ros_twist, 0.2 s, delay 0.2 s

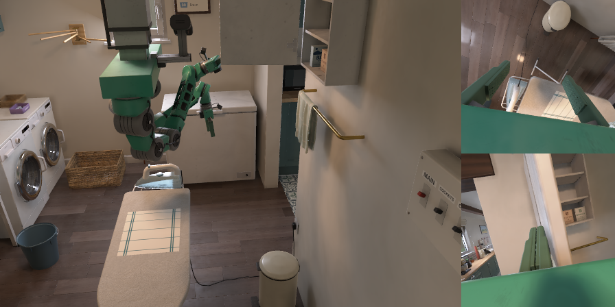R 437 187 1668, 87 -24 43, -27 -96 0, 0. L 315 355 1199, 13 -9 -99, 14 -98 11, 104. Base. Camera 235 -1604 2047, 9 89 -45, 99 -11 -2

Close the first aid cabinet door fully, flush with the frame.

right_twist: {linear: {x: 0.003, y: -0.205, z: 0.000}, angular: {x: -0.01, y: 0.01, z: 0.01}}
right_gripper: {position: 0.000}
left_twist: {linear: {x: 0.000, y: 0.000, z: 0.000}, angular: {x: 0.00, y: 0.00, z: 0.00}}
left_gripper: {position: 0.104}
cmd_vel: {linear: {x: 0.000, y: 0.000}, angular: {z: 0.00}}
